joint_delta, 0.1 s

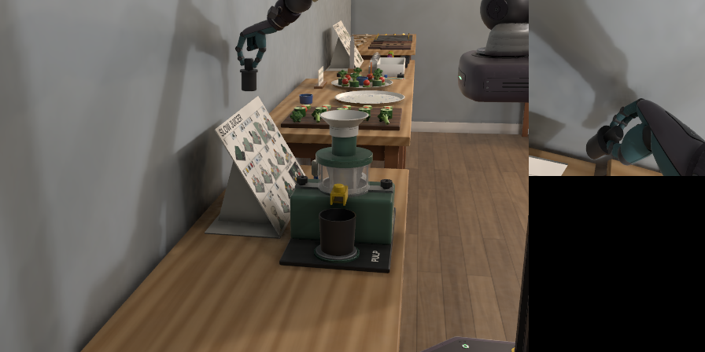R joints 29 54 8 68 32 12 -45, 742 -260 358, 21 -4 -98, 96 -19 21, 20, tips 15 28 124, 24 63 125, 6 64 125, -10 43 56, -22 42 51. Torso joints 841. Base. Camera 246 1559 603, 23 -92 -30, -97 -24 -3

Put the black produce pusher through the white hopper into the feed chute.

R475396490618504478524485t502519494i499491497m500492497r500500500l500500500 B500500500
